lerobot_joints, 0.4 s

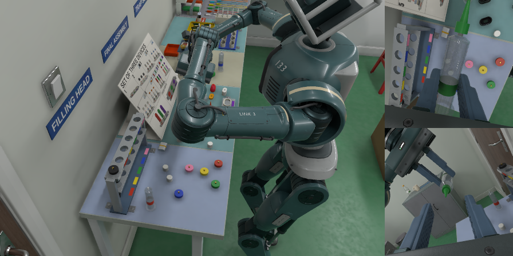R joints 68 67 -83 112 -4 45 -81, 400 -97 326, 0 100 0, 93 0 -37, 44. L joints 102 26 -81 116 90 -95 -1, 397 35 335, 27 -6 -96, -96 1 -27, 25. Torso joints 452. Base. Camera 243 897 991, 11 -72 -69, -99 -16 0
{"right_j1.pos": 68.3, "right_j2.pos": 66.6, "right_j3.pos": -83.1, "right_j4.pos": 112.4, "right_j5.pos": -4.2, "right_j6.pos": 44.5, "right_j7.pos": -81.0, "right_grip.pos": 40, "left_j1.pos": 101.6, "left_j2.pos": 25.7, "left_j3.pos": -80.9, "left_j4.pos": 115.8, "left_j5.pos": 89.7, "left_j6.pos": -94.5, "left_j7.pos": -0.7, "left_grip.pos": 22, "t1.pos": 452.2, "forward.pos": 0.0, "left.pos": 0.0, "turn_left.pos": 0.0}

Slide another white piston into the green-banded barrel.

{"right_j1.pos": 70.1, "right_j2.pos": 64.9, "right_j3.pos": -84.5, "right_j4.pos": 113.9, "right_j5.pos": -4.7, "right_j6.pos": 41.2, "right_j7.pos": -80.0, "right_grip.pos": 36, "left_j1.pos": 101.6, "left_j2.pos": 25.8, "left_j3.pos": -80.8, "left_j4.pos": 115.7, "left_j5.pos": 89.8, "left_j6.pos": -94.6, "left_j7.pos": -0.9, "left_grip.pos": 14, "t1.pos": 451.1, "forward.pos": 0.1, "left.pos": 0.0, "turn_left.pos": 0.0}
